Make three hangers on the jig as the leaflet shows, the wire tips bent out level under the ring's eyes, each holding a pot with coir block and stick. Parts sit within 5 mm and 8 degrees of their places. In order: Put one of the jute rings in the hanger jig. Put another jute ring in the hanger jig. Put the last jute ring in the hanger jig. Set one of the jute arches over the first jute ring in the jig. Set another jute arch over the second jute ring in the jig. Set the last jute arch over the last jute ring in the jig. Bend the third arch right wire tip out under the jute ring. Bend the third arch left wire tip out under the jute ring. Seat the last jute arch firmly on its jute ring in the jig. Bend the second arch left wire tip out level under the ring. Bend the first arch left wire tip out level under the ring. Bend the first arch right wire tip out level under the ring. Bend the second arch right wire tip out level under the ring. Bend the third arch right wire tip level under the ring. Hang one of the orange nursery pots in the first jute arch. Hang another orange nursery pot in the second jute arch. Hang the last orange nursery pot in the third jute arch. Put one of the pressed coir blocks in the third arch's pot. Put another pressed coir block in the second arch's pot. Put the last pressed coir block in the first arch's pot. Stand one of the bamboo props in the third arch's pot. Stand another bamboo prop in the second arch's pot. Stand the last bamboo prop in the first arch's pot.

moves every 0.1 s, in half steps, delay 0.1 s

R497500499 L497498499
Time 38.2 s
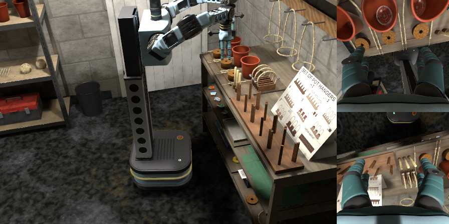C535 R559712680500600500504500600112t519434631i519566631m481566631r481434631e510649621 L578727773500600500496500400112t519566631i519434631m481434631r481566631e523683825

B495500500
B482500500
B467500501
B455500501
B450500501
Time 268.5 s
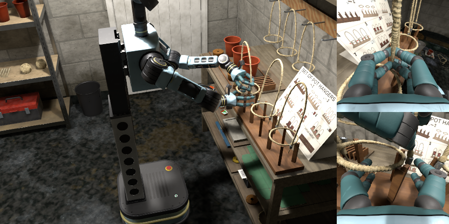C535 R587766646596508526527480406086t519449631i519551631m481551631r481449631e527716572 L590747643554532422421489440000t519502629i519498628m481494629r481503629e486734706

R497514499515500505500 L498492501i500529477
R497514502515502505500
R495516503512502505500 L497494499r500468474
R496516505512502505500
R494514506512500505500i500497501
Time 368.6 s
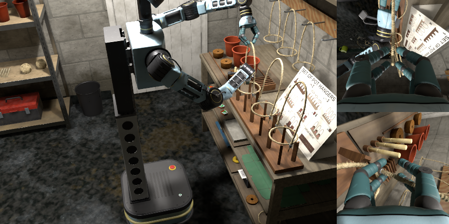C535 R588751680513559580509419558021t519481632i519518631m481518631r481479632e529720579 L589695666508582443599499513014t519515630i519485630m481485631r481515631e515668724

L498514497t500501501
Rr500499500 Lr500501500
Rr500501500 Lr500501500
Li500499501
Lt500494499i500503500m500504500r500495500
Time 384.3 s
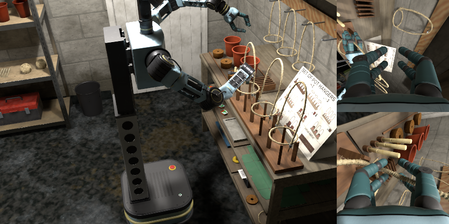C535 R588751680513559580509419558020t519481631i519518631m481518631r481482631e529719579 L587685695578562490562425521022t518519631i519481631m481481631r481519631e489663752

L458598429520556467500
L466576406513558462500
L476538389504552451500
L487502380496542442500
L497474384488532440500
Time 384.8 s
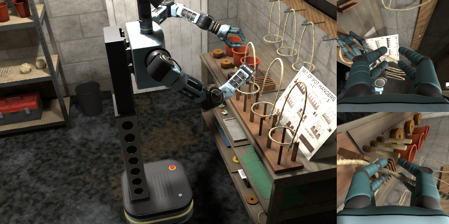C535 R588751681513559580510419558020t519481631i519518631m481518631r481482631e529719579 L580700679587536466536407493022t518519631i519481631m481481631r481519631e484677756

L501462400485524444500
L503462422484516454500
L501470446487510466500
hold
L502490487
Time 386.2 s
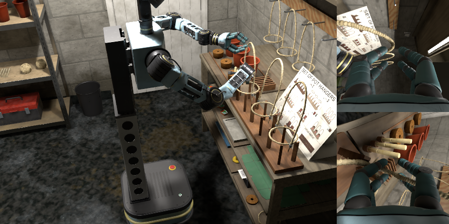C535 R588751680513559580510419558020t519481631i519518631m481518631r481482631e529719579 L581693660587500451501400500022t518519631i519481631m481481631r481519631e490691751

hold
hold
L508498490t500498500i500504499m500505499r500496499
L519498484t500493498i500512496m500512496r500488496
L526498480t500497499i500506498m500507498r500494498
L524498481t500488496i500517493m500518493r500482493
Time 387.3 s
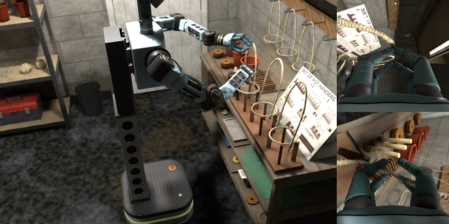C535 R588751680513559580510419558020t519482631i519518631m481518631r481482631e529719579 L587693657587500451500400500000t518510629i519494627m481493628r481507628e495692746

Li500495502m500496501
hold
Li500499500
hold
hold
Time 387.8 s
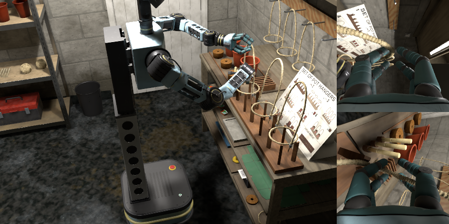C535 R588751680513559580510419558020t519482631i519518631m481518631r481482631e529719579 L587693656587500451501400500014t518515631i519485631m481485631r481515631e496692746

L495498499
L492498498
hold
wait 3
Lt500495500i500505500m500505500r500496500
hold
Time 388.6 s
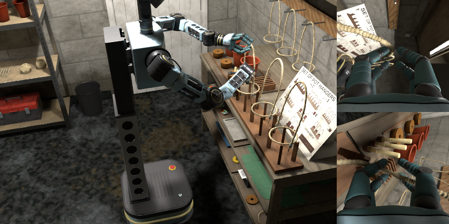C535 R588751680513559580510419558020t519482631i519518631m481518631r481482631e529719579 L586693656587500451501400500014t518515631i519485631m481485631r481515631e495692746

Lt500494500i500505500m500505500r500496500
Lt500494500i500499500m500505500r500496500
Lt500500499m500505500r500496500
Lt500501499m500505500r500496500
Lr500496500
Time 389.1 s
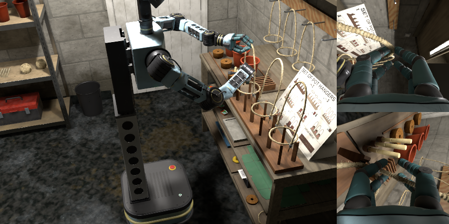C535 R588751680513559580510419558020t519482631i519518631m481518631r481482631e529719579 L586693656587500451500400500007t518509632i519486632m481492631r481509631e495692746

Lt500498500i500503499m500501499r500499500
Lt500498500m500501499
hold
Lm500502499r500499499
hold
hold
Lt500498499i500504499m500503499r500498499
Lr500497499
hold
Lt500498499
hold
hold
Lt500497499i500505498m500505498r500496498
hold
hold
Lm500504498
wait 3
L497502499
L497504499i500504499
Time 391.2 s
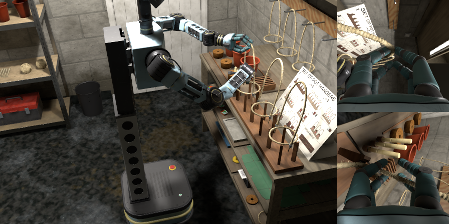C535 R588751680513559580510419558020t519482631i519518631m481518631r481482631e529719579 L586693656587500451500400500004t518509631i519488631m481495631r481508630e495692746

Lt500498499i500503499m500503499r500497499
Li500502499m500502499r500498499
hold
Lt500497499i500501500
Lm500502499
hold
Li500501500r500499500
hold
Lt500496499i500502499m500504499r500496499
Li500504498m500504498
hold
Lr500496498
hold
hold
Li500502499
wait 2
Lt500493497i500507498m500508497r500492497
Lt500489495i500512495m500514494r500487494
Lt500488495i500513494m500515493r500485493
hold
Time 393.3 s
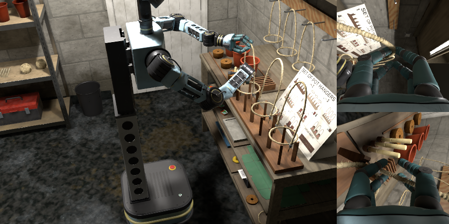C535 R588751680513559580509419558020t519482631i519518631m481518631r481482631e529719579 L586693656587500451500400500001t518509631i519491630m481496630r481507630e495692746

Lt500489495m500514492
hold
hold
L497502499
L497504499
L497506499
L497506499500500500500
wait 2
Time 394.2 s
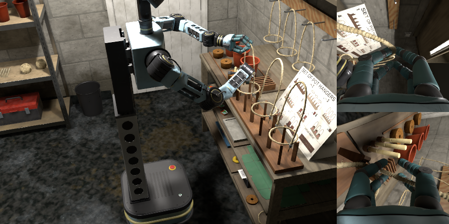C535 R588751680513558580509419558020t519482631i519518631m481518631r481482631e529719579 L586694656587500451500400499000t518509631i519493629m481496630r481507630e495692746

Li500509496
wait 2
R499500498 L497502499t500482490i500518490m500523485r500476485
R501502497 L497498499t500474484i500530480m500534474r500465474
R501504497 L498496501t500473483i500530479m500535472r500464473
R500506500 L498494501t501475484r500465473
R500508500 Lt501478486i500526480
R499510498r500498501 L499492498t500480488i500524482m500532475r500467476
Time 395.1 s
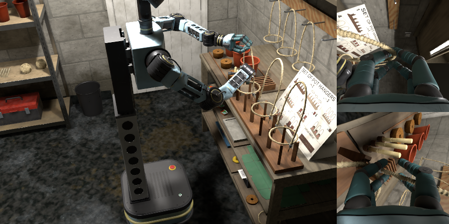C535 R588752680514558580509419558020t519482631i519518631m481518631r481484630e529719579 L586693656587501451500400500000t519505629i519498627m481497630r481506630e495692747

R499512498 L498492497t500485492i500517489m500525483r500474484
R497514499r500496502 L499492498t500490495i500511494m500519489r500481489
Rr500494502 L504492500499500503500t500488493i500515491m500523486r500477486
R498512501r500493502 L513492502499500505500t500485492i500520488m500526483r500473483
Rt500496501r500491503 L518494503500500507500t500482490i500525484m500530479r500470480
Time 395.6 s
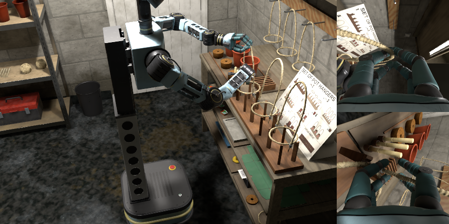C535 R588752680514559580509419558017t519485630i519518631m481518631r481487630e529720579 L587692656587501451501400500000t519505629i519495628m481496630r481506630e495691746

L521494504498500508500t500480488i500528481m500532475r500467476
Rt500495502r500490503 L521494504499500510500t500478485i500531477m500535471r500464472
Rt500494502r500490502 L523494503499500510500
Rt500494502r500490502 L523496503499500510500t500481488i500528480m500532475r500468476
Rt500494501r500490502 L521498504499500510500t500487492i500520487m500524483r500475483
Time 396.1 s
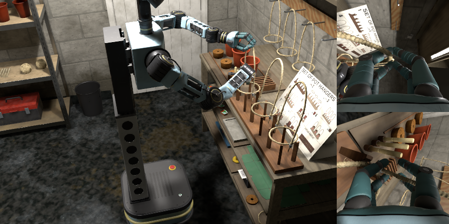C535 R588752680514559579510419558018t519484631i519518631m481518631r481484631e529719580 L591691657587506451507400501000t519504629i519495628m481496630r481506630e498688746

Rt500494501 L515500503t500493496i500511494m500516490r500484491
Rt500494501r500490502 Lt500499499i500501499m500506496r500494496
Rt500494501 Lt500503501i500495502m500500499r500500499
Rt500493501r500490502 Li500495501m500500499r500500499
Lt500502502i500496503m500497501r500501501
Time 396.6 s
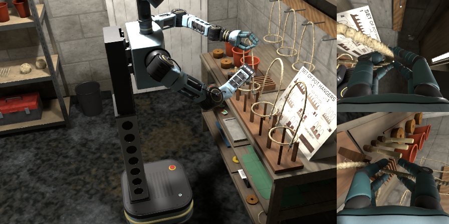C535 R588752680514559580509419558019t519483631i519518631m481518631r481483631e529719580 L594691658587509451511401502000t519508630i519493629m481494630r481508630e499685745

Rr500490502 Lt500500501m500498501r500501501
Lt500498501
Lt500497500i500502501m500500501r500499501
Rr500490501 Li500503500m500501500r500498500
L500500500t500498500i500504500m500498500r500502500
L500502500t500496498i500506497m500505497r500494497
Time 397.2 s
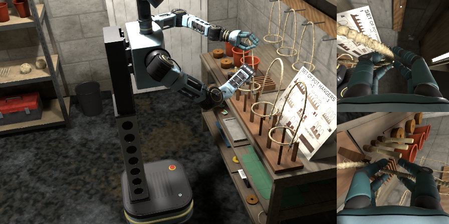C535 R588752681514559580509419558020t519482631i519518631m481518631r481482631e529719580 L594691658587509451511401502000t519506631i519491631m481493631r481508631e499685745

Rr500490502 Lt500486492i500521488m500521488r500479488
L502502499t500480487i500529480m500529480r500470480
Lt500487493i500519489m500519489r500481489
Lt500495497i500509495m500509495r500491495
R499500498500500500500t499493502r500490503 Lt500501500i500501499m500501500r500500499
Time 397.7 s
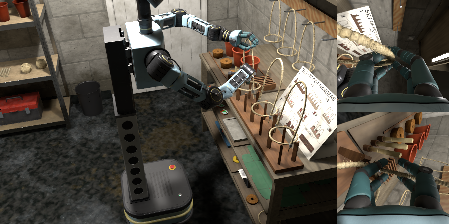C535 R588752681514559580509419558020t519482631i519518631m481518631r481482630e529719580 L594692658587509451511401502000t519504630i519493630m481495629r481506630e499685745

Li500501499m500500499
Li500501499
Rt500497501 Lm500501499r500498499
Rt500498500
Rt501499500r500493501
R500512496t501500499r500494501 L497498499
R498520492503500501500t501501499 L495496499m500502500
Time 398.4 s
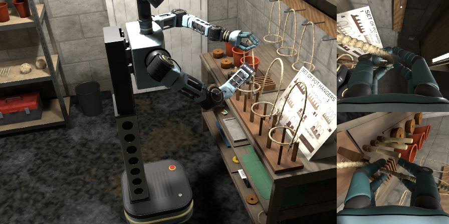C535 R588752681514559579509419558024t518478632i519518631m481518631r481479632e529719580 L594692658587509451511401502000t519506630i519492630m481494629r481507629e499685745

R498522492r500495501 Li500503499
Rt500499500 Lr500497499
Lt500502501i500498501m500497501r500503501
Lt500500501i500501501m500500501r500501502
Rt500494502r500489502 Lm500501501
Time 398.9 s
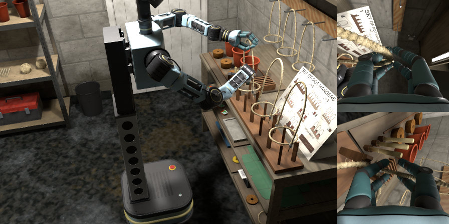C535 R588752680513559580509419558017t519485630i519518631m481518631r481485631e529719580 L593691658587509451511401502000t519507631i519491630m481493630r481508630e499685745

Rt500493502 Li500503501r500498501
Rt500492502r500488502 L497500502t500512500i500490500m500488500r500510500
R499512498t500491502 L488500507t500522500i500478500m500476500r500522500
R499510498t500491503r500487502 L478500510t500528501i500467500m500467500r500532500
R498508497t500491503r500487502 L473500513t500537500i500462500m500463500r500537500
R498508497t500491502r500487502 L471500515t500531499i500469499m500470499r500530499
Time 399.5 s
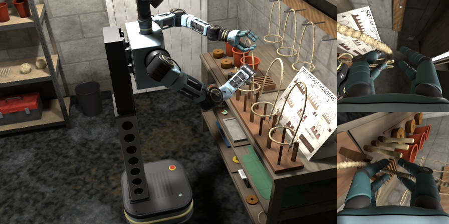C535 R588752680513559580510419558019t519483631i519518631m481518631r481483631e529719580 L591691659587509451511401502047t519531632i519468632m481468632r481532632e496685747

R498508497 L470500516m500480499
Rr500488502 L465500519m500488499
L456498524m500495499
R497508495 L451496527503500498500m500499500r500502500
Rt499494501 L449498528512498493500
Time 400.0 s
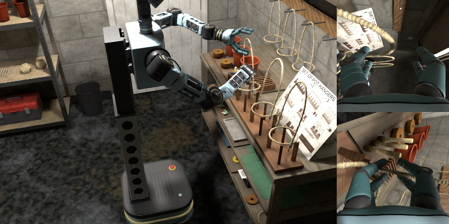C535 R588752680513559580510419558021t519481632i519518631m481518631r481481631e529719580 L585691663587509451511401502098t519557631i519443631m481442631r481556631e491685751

R499506494 L457502525525498488500
Rt500495501r500490502 L471508522540496481500
R499506494 L487514517553494476500
R498504497t500496500 L496516514562492471500
R498504497t500497500r500491502 L498518513568492469500
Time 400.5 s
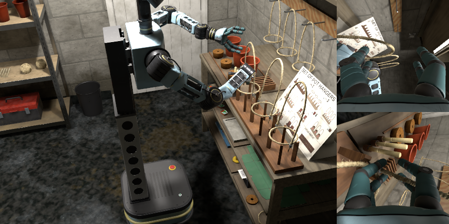C535 R588752680514559580509419558022t518480632i519518631m481518631r481481631e529719580 L577692669589509455502401483098t519557631i519443631m481443631r481557631e484682755

R498502497 L498518513570492468500
Rt500498500r500492502 L498520513571492467500
R498500497t500499500r500493502 L498520513571492467500
L498520513571492467500
R498500497t500501500r500494501 L498520513569492467500
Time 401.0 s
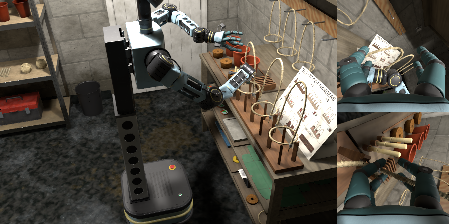C535 R588751680514558580509419558023t518479631i519518631m481518631r481479632e529719579 L577697672593508465482427434098t519557631i519443631m481443631r481557631e485680755

R498498497t500502500r500495501 L498518513569492467500
Rt500503500 L499520514569492467500
R498500497r500496501 L498518513567492468500
Rr500497501 L498518513562492471500
Rr500498500 L497516511555492475500
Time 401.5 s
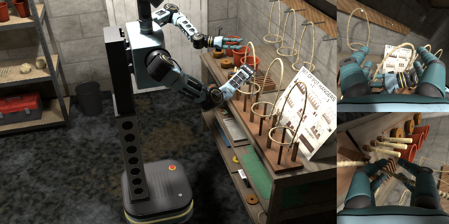C535 R588751680513558580509419558021t518481631i519518631m481518631r481479632e529719579 L577700676596501472474467409098t519557631i519443631m481443631r481557631e486681754

Rr500498500 L498512508543494479500
Rr500499500 L499510505533496485500e509496495
hold
Rr500499500
hold
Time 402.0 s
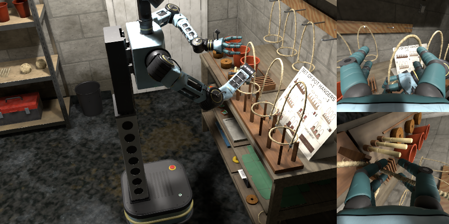C535 R588751680513558580510419558020t518482631i519518631m481518631r481480632e529720579 L577703678597495475475499403098t519557631i519443631m481443631r481557631e488681754

Rr500499500
hold
Rr500500499
hold
Rr500501500 L496498498
Rr500501500 L495496499
hold
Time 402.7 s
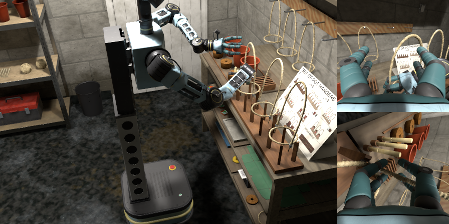C535 R588751680513558580510419558020t518482631i519518631m481518631r481481631e529720579 L577703678597495475475500403098t519557631i519443631m481443631r481557631e488680754

Rr500501500
hold
hold
R496494498500506500500
R496488498498512501500
R493486492500518500500
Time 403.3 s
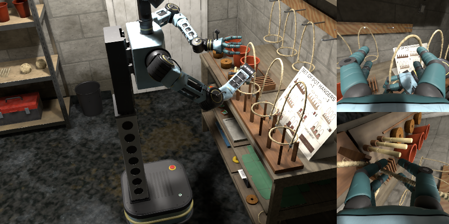C535 R588751680514558580510419557020t518482631i519518631m481518631r481482631e529720579 L577702678597495475475500403098t519557631i519443631m481443631r481557631e487680754

R493488488500522500500
R491490480500524500500
R488490475500524500500
R480490458500520500500
R473486442500514500500t500495500i500506500m500506500r500494500
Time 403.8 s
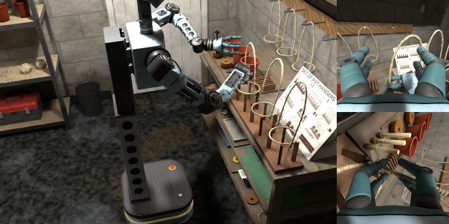C535 R587749677525559577519419556020t518482631i519518631m481518631r481482631e527722574 L577702678597495475475500403098t519557631i519443631m481443631r481557631e487680754

R468476422500500500500t500483500i500518500m500518500r500483500
R461466407502488499500t500472500i500528500m500529500r500472500
R450456399507478500500t500475500i500526500m500526500r500474500
R434452404513476502500t500484499
R409460435526492505500
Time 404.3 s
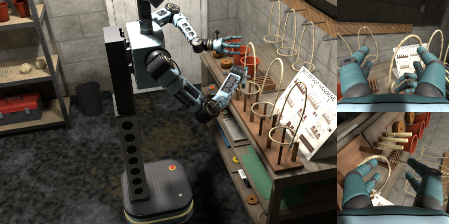C535 R581744662526558577519419555069t518456632i519542632m481542632r481459632e522722557 L577702678597495475475500403098t519557631i519443631m481443631r481557631e487680754

R388470471541512511500
R381480503554528517500
R388482519563536524500
R419484524567534530500
R451486524568528537500
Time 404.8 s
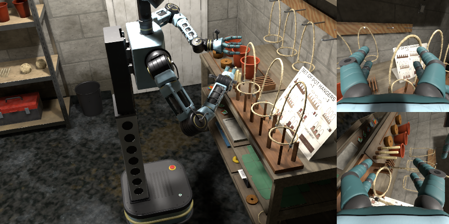C535 R561738656529537588529409529084t518450631i519550631m481549631r481450631e505727543 L577702678597495475475500403098t519557631i519443631m481443631r481557631e487680754

R483488522568520541500
R504486523568512544500e541474487
R520490518562512542500e602432477 L499500498
R531496510556512539500e615424486
R533498504554512540500
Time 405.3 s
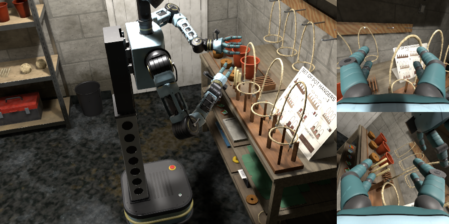C535 R556734662536502593555419481084t518450631i519550631m481549631r481450631e501729542 L577702678597495475475500403098t519557631i519443631m481443631r481557631e488680754

R530492508558508540500
R525490515564508541500
R525488518566510545500
R525494515562516547500
R527500510557524550500
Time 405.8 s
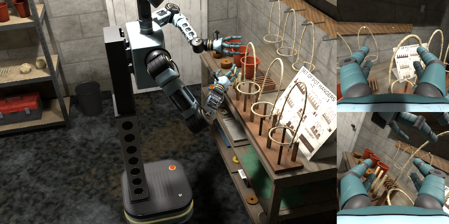C535 R564732664548474584573458446084t518450631i519550631m481549631r481450631e513726550 L577702678597495475475500403098t519557631i519443631m481443631r481557631e488680754

R525510499546536550500e454556552
R524520486529548550500
R521530473512556551500
R517540467495560551500
R513544462485558549500e430540546
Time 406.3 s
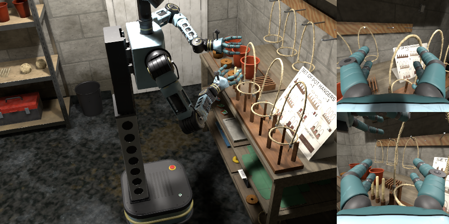C535 R570735662578477559560499420084t518450631i519550631m481549631r481450631e501737559 L577702678597495475475500403098t519557631i519443631m481443631r481557631e488680754

R511542463480554544500
R510538469479546540500
R506530475483538531500
R503522482487526522500
hold
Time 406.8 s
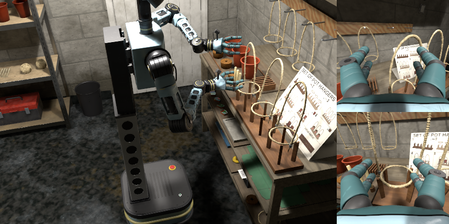C535 R573743656595505532532502405084t518450631i519550631m481549631r481450631e493742567 L577703678597495475475500403098t519557631i519443631m481443631r481557631e488680754

R499504494497506506500
hold
hold
hold
R519504505501504497500 L518498494
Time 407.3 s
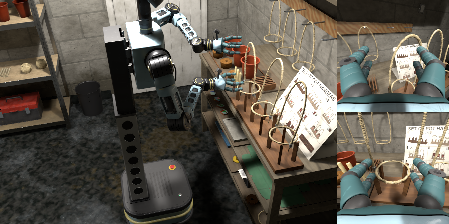C535 R573745655596511525526500403084t518450631i519550631m481549631r481450631e492742569 L577702678597495475475500403098t519557631i519443631m481443631r481557631e488680754

R539510512501506495500 L536498490
R559516517502508492500 L550498487
R564516518502508492500 L555498486
R561514517500508493500 L549496485
R553512515501506495500 L543494486
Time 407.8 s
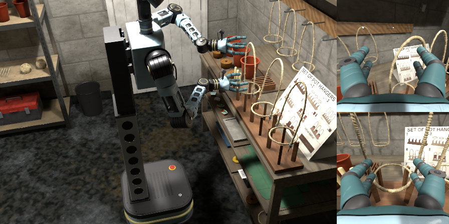C535 R583747657598507521521500402084t518450631i519550631m481549631r481450631e497742577 L585702676597495475475500403098t519557631i519443631m481443631r481557631e494680750

R546510510 L535496489
R542508508 L531496489
R541506506e530486519 L527496491
R538504505e530486519 L527496491
R534504506e526488517 L524494490
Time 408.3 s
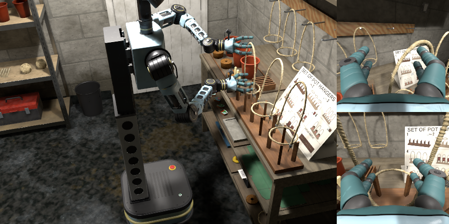C535 R592749660598505519519500402084t518450631i519550631m481549631r481450631e502739582 L593702674597495475475500403098t519557631i519443631m481443631r481557631e498680746

R528504504 L521494492
R520504502 L513492495
R514504501 L505492497
R507506500
R503506501
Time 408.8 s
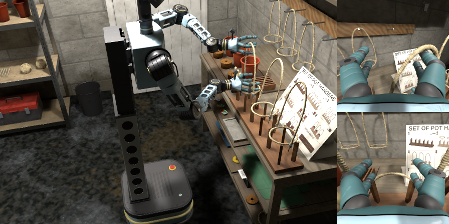C535 R598751661598505519519500402084t518450631i519550631m481549631r481450631e505738585 L597701673597495475475500403098t519557631i519443631m481443631r481557631e500680745

R499508498
R499508498
L498494497
Rm500501500 L498492497
L501488497
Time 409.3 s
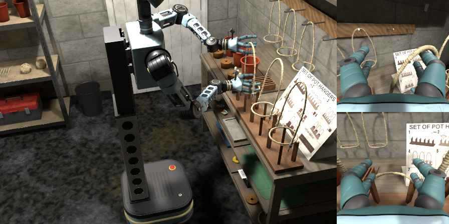C535 R598752661598505519519500402084t518450631i519550631m481549631r481450631e505738585 L596701673597495475475500403098t518557631i519443631m481443631r481557631e500680745

Rm500501499 L501488497
L499488498t501500500
Rr500499499
hold
Rr500498500
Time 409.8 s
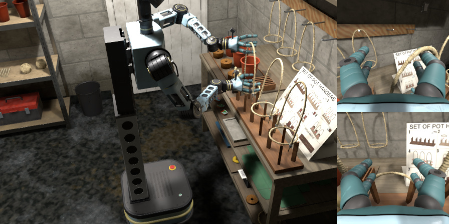C535 R598751661598505519519501402084t518450631i519550631m481550631r481451631e505738585 L597700673597495475475501403098t517557631i519443631m481443631r481557631e500679745

Rm500501500 Lt502500500
Rr500498500 Lt503500500
Rr500497500
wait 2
R496508498 L498490497t503500501
R496510498
R498512497r500497499 L498486497t504500500
Rm500501501 L499486498
R497514495 L499484498
L502484499
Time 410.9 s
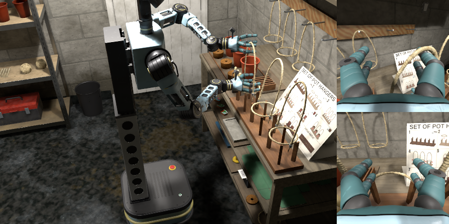C535 R598751661598505519519501402084t518450631i519550631m481550631r481450631e505738585 L597699673597495475475503403098t518557632i519443631m481443631r481557631e500679745

Rr500497500 L507484500
L517486502t505500499
Rm500502499 L523488503
R495516496 L527488503
L530490503
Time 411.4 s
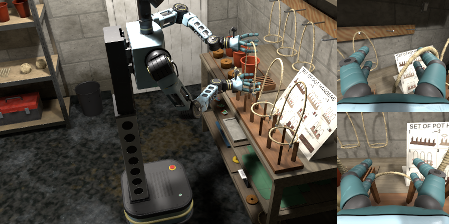C535 R599751661598506519519501402084t518450631i519550631m481549632r481450631e505738585 L599699674597494475475505403099t517559630i519443631m481443631r481557631e500678745

Rm500502499 L533490504t505497501
Rm500502499 L534492506
L531492505t505494502
Rr500497499 L528494504t505493502
Rm500501500 L523494503t504492503
